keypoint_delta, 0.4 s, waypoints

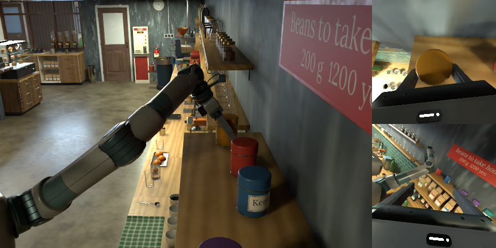R -542 296 566, 84 17 51, 54 -36 -76, 128. L 152 445 1142, 54 83 11, 20 0 -98, 83. Camera 476, 0 33 94, 100 1 0

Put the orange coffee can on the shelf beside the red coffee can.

R500500500500500499500500500 L497494497496500515505501482
